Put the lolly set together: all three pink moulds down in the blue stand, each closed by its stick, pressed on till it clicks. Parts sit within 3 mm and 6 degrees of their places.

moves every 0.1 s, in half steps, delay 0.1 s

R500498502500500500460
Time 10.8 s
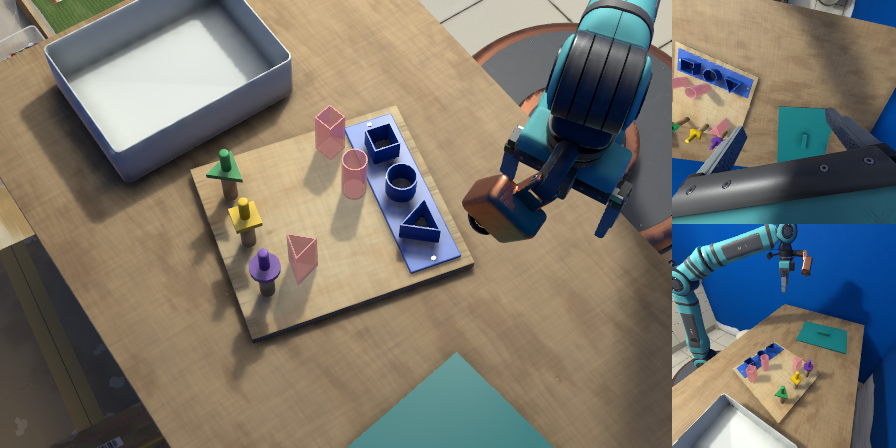C560 R558759406500600500584500446110

R490510515498500502460
R472528535496502504460
R451548559491502507467
R435564575485504510500
R424574584480506514500
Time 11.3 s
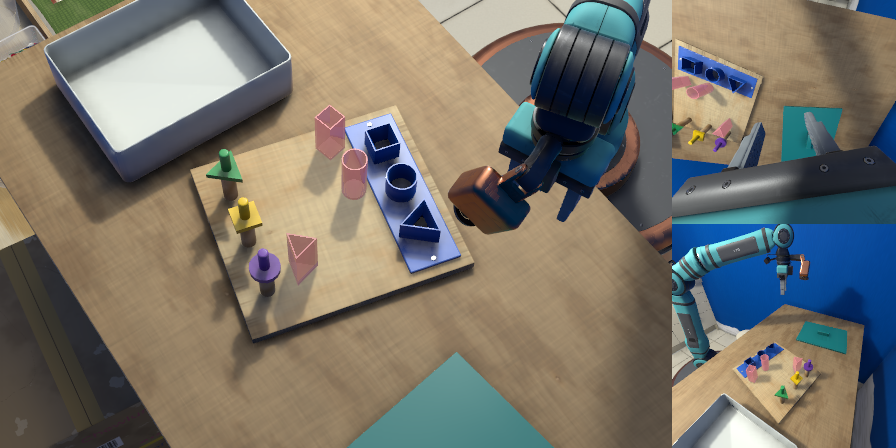C560 R553764411498600497584501445056

R420578588476508517500
R418580590476508519500
R418580590476508519500
R420580590476508519500
R420580590476508519500
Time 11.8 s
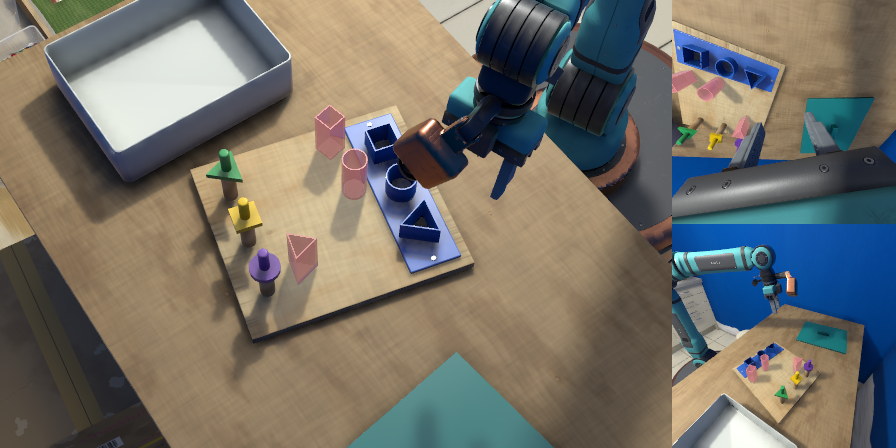C560 R537780428486597482581501441056

R420580590476508519500
R418580590476508519500
R418578590476508519500
R418578592476508519500
R420576588478508520500
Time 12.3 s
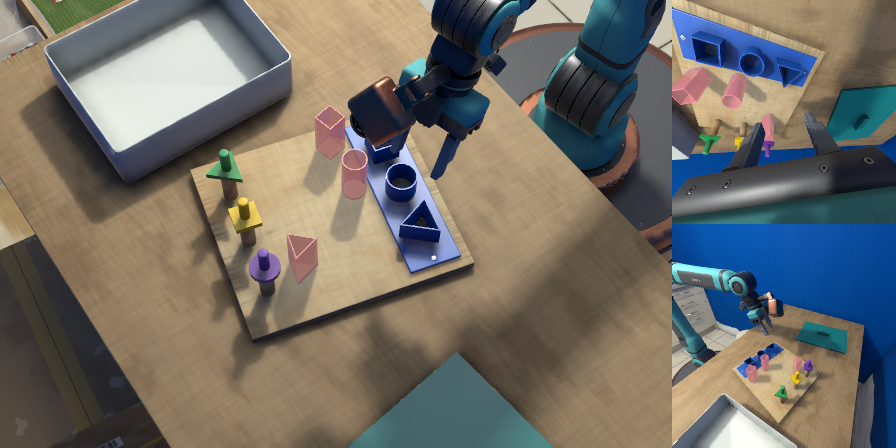C560 R521797446473591467577500437056

R424572584480506518500
R436562573484506514500
R449550561489504509500
R465534542
R481516524498502504500
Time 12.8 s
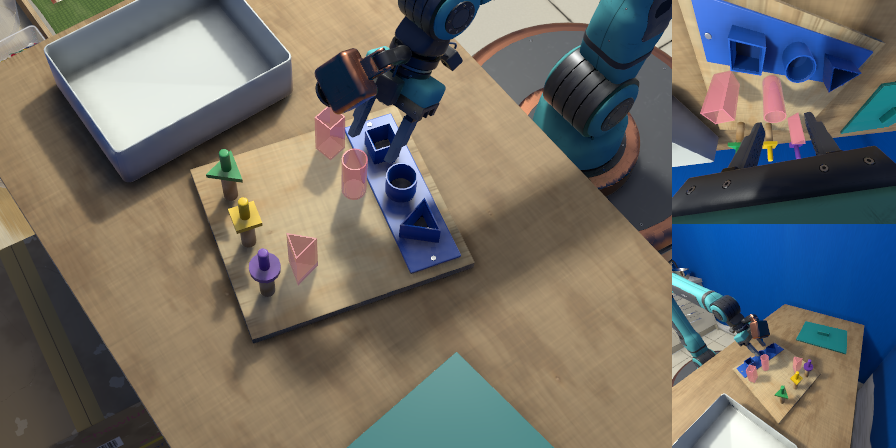C560 R508810460464583458575499434056

hold
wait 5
R502496502
hold
hold
hold
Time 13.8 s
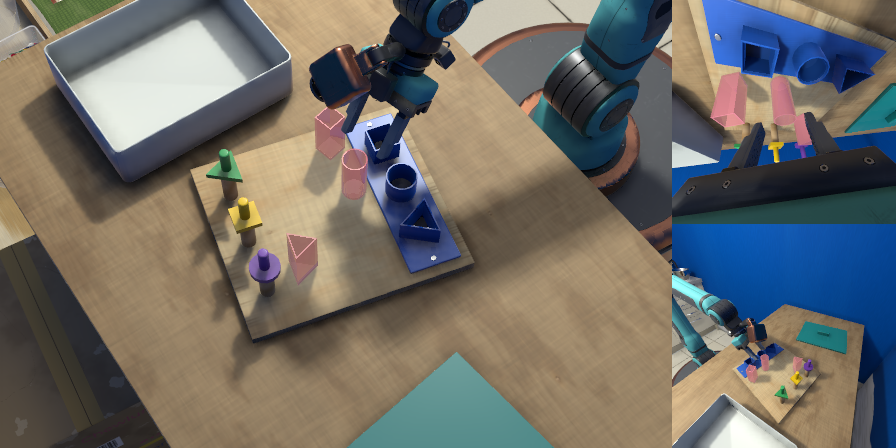C560 R506811463462583458574500433056

R493518491
R482538480
R477552473
R475554471
R480544478
R486532484
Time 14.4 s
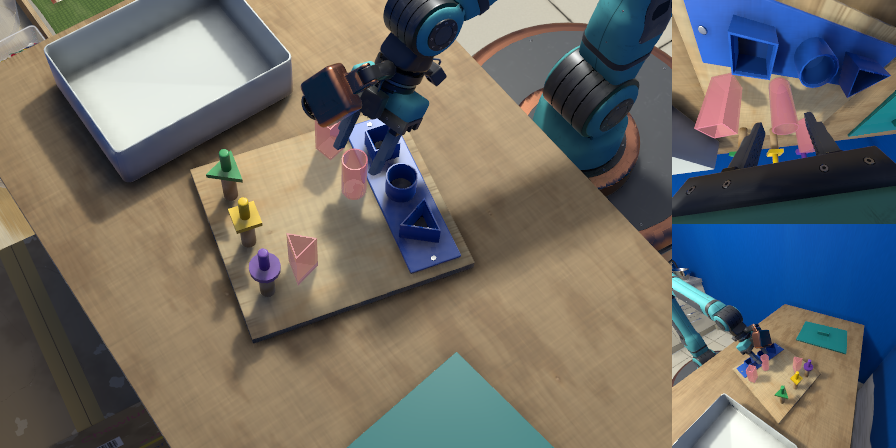C560 R503818459463583458574500433056

R493518491
hold
hold
hold
R502498500500500500477
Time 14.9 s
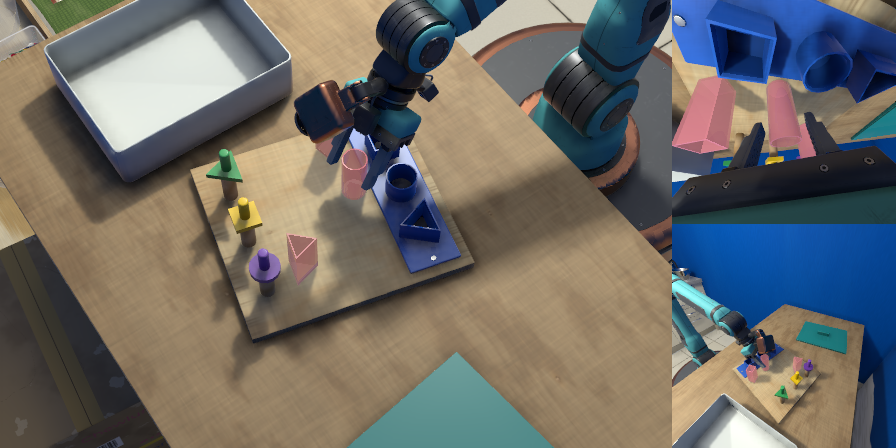C560 R501823457462583458574500433056

hold
hold
hold
R502494502
R502470502
R504444500
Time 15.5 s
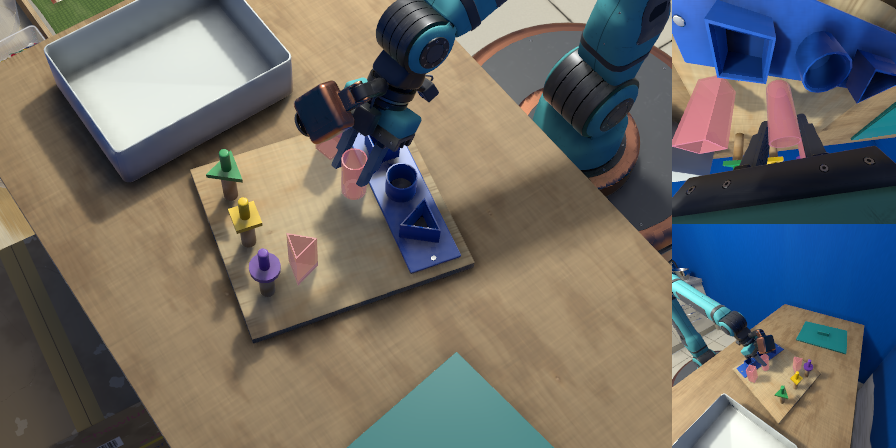C560 R501823457463583458574500433037

R522424500500502500500
R546424501500506500500
R570442500500510500500
R584468501500512500500
R581486499500512500500
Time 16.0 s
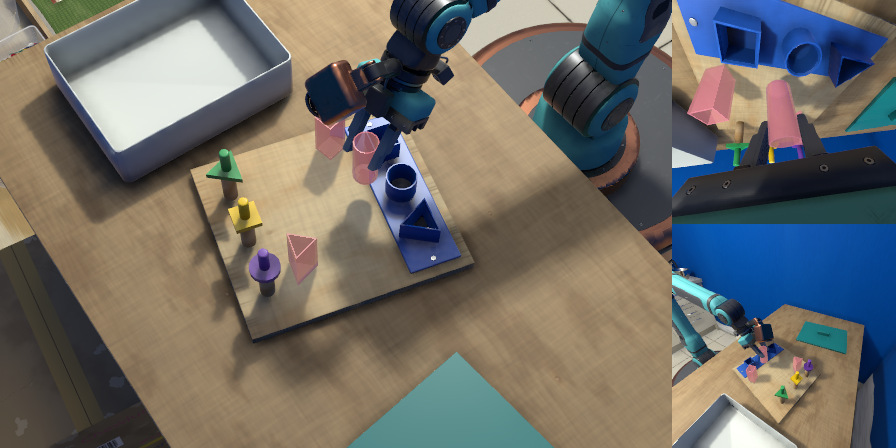C560 R506811457461583459573500431037

R566498499
R542500501
R522500500500502500500
hold
hold
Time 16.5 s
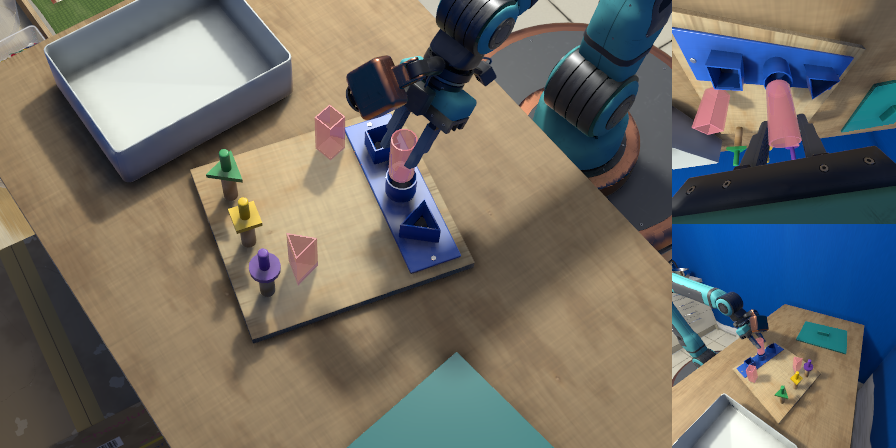C560 R518810456459583461569500428037

R502498502
hold
R500502502
R500510502
R500520502
R502530502
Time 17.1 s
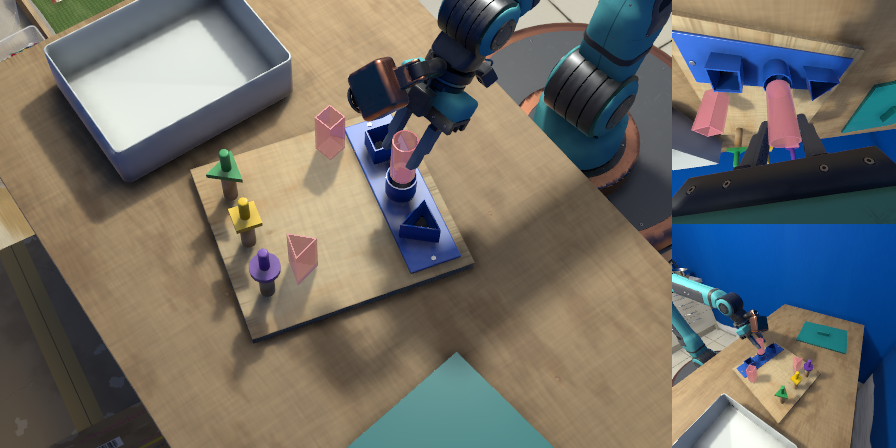C560 R518811456459583462569500427037

R502536502
R502542500
R502542502
R502534502
R502524502
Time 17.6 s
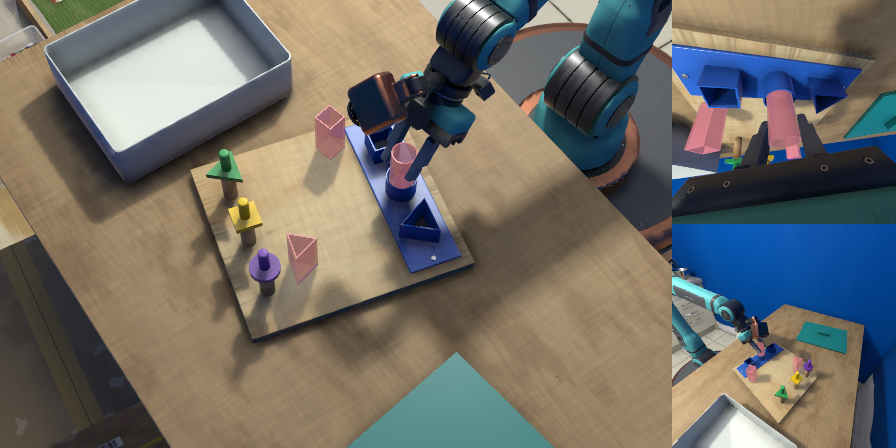C560 R518819456459583461569500427037

hold
hold
hold
hold
R500498502500500500519
hold
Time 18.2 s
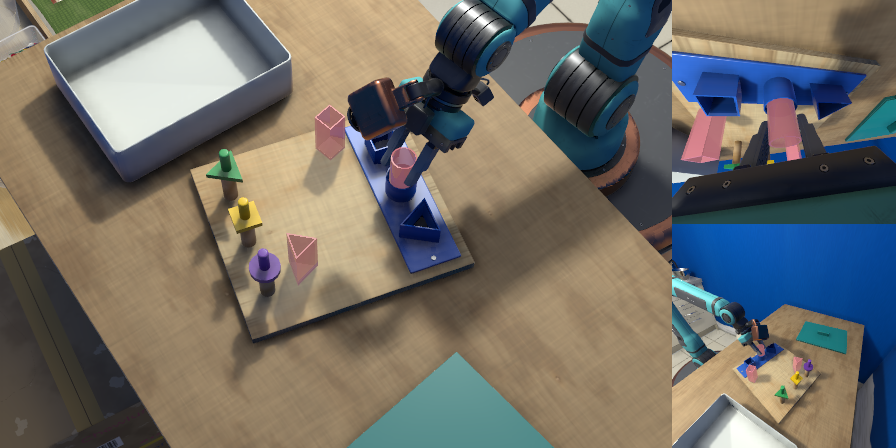C560 R518821456459583461569500427037

hold
hold
R502480500
R502448502
R493418513
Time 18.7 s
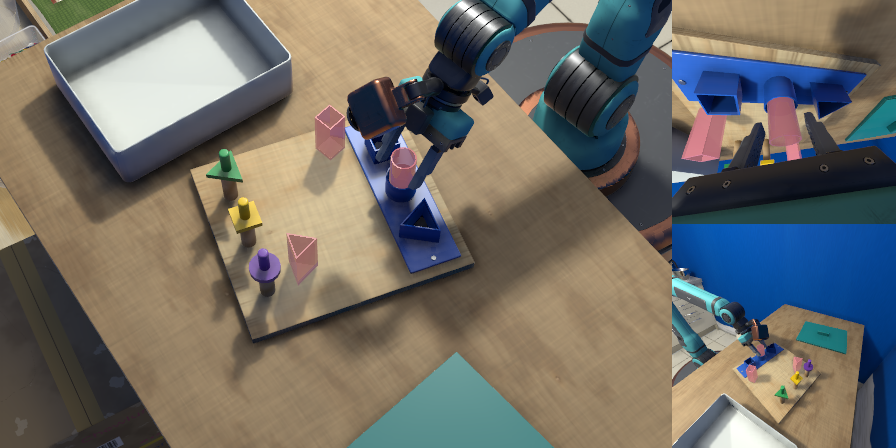C560 R518820456459583462569500427056

R476400532500498500500
R453412557500496500500
R433448581
R421488596500496500500
R419518598500496500500
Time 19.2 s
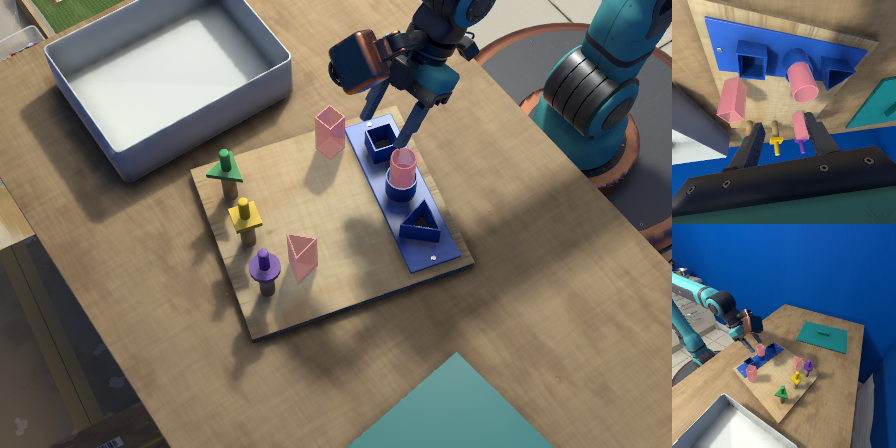C560 R511805465460583461570500429056

R428530587500496500500
R444532572
R462524550
R479514530
hold
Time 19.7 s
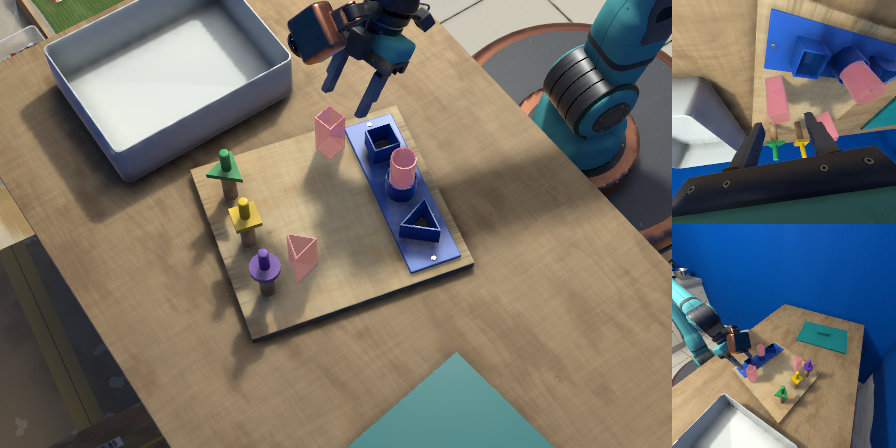C560 R498810480461583459572499430056

hold
hold
hold
R491520489
R482540480
R475556473
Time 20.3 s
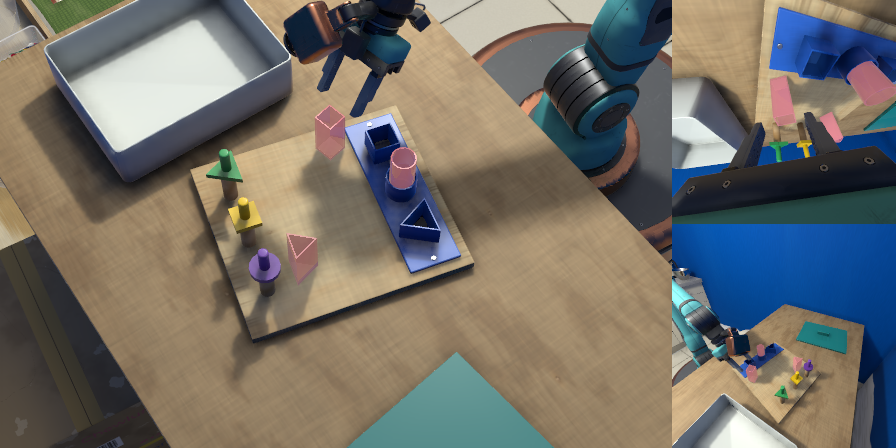C560 R497812480461583460571500430056

R475554473
R478544479
R484532484
R491518491
hold
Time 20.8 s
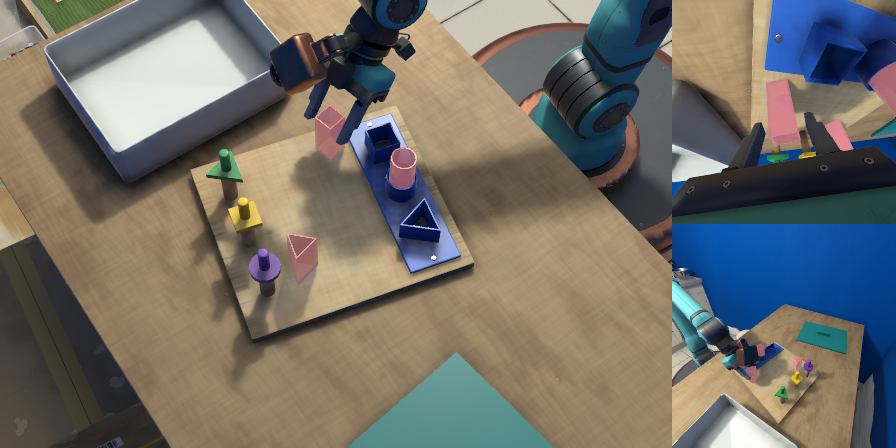C560 R492822476461583460571500430056

R500502498
hold
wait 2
R502498502500502500473
hold
hold
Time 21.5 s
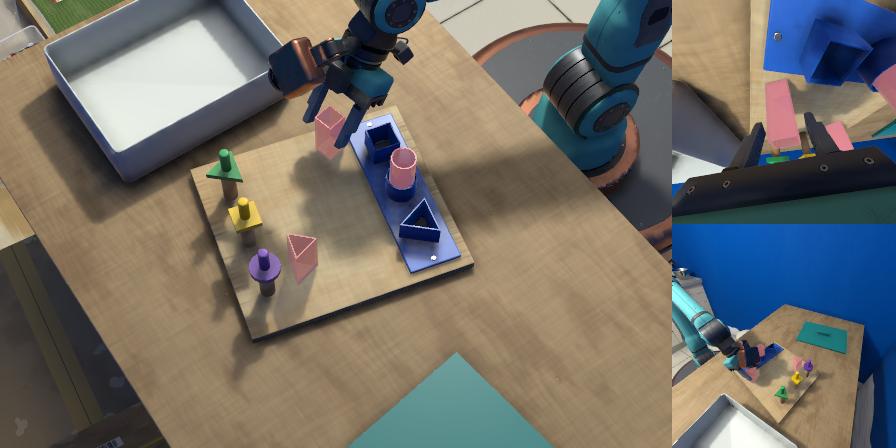C560 R491823475461583460571500430045

hold
R504486500500502502500
R506462501500506502497
R512442501500516500500
R524432503500528500500
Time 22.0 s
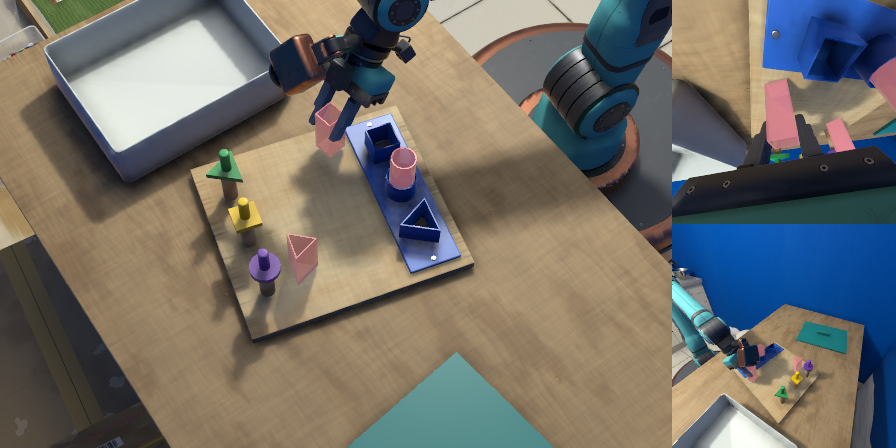C560 R492820475459583461570500428032

R538436500500536500500
R554448500500540500500
R566462499500542502500
R573476498500542500500
R571488498500538500500
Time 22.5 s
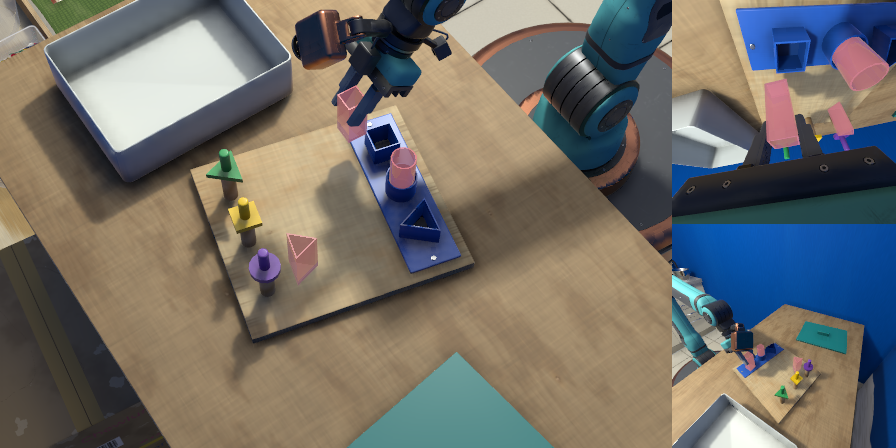C560 R501810475451583472549500413032

R563500499500528500500
R544504499500518500500
R526504501
hold
hold
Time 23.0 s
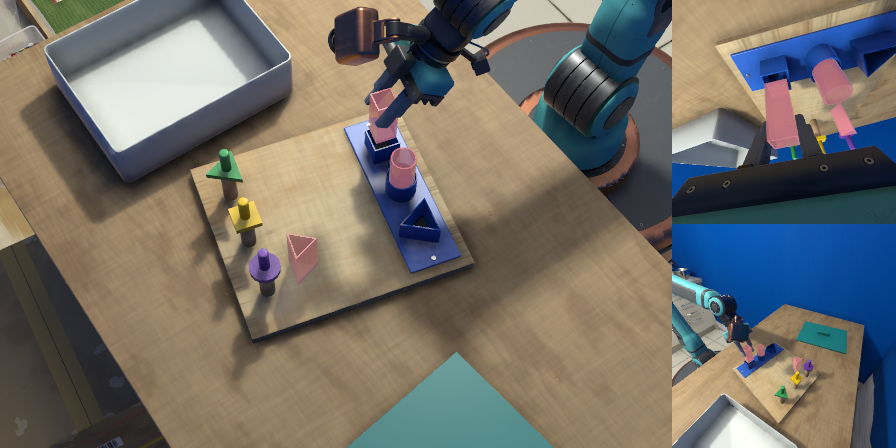C560 R511810474447583481535500406032

hold
hold
R502506502
R502516502
R502526502
R500534502
